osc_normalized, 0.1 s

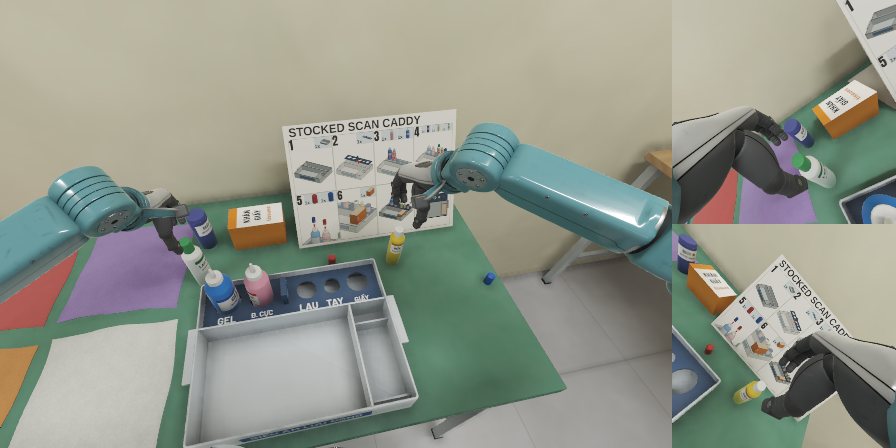R 540 -143 203, 0 0 -100, 94 34 0, 54, tips 15 12 125, 22 82 125, 4 82 126. L 499 308 179, 2 -6 -100, -95 -31 0, 62, tips 15 -9 124, 21 -86 126, 4 -88 126. Base. Head 0 49. Camera 115 0 646, 66 0 -75, 0 -100 0

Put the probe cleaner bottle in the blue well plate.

[0.000, 0.000, 0.000, 0.000, 0.000, 0.000, -0.14, 0.000, 0.000, 0.000, 0.000, 0.000, 0.000, 0.000, 0.000, 0.000, 0.010, 0.004, -0.115, 0.030, 0.003, -0.012, -0.31, 0.000, 0.000, 0.000, 0.000, 0.000, 0.000, 0.000, 0.011, 0.000, 0.000, 0.000, 0.000, 0.000, 0.000]
